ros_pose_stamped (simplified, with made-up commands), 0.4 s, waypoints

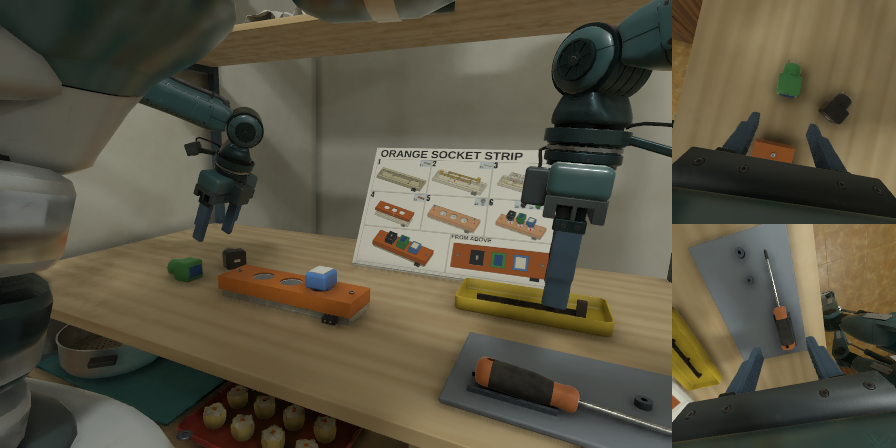R 292 -363 143, 1 6 -100, -97 24 1, 60. L 536 172 111, 8 39 -92, 98 -21 -1, 66. Base. Camera -140 -244 281, 95 25 -20, 25 -97 1
right_pose: {position: {x: 0.2921, y: -0.3626, z: 0.1426}, orientation: {x: -0.614, y: 0.788, z: 0.022, w: 0.024}}
right_gripper: {position: 0.0603}
left_pose: {position: {x: 0.5360, y: 0.1723, z: 0.1113}, orientation: {x: -0.762, y: -0.615, z: -0.154, w: 0.130}}
left_gripper: {position: 0.0658}
base: {forward: 0.0000, left: 0.0000, turn_left: 0.000}

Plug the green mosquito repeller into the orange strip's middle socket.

right_pose: {position: {x: 0.2921, y: -0.3626, z: 0.1422}, orientation: {x: -0.614, y: 0.788, z: 0.022, w: 0.023}}
left_pose: {position: {x: 0.5524, y: 0.2408, z: 0.1134}, orientation: {x: -0.718, y: -0.582, z: -0.297, w: 0.240}}
base: {forward: -0.0002, left: -0.0001, turn_left: 0.000}
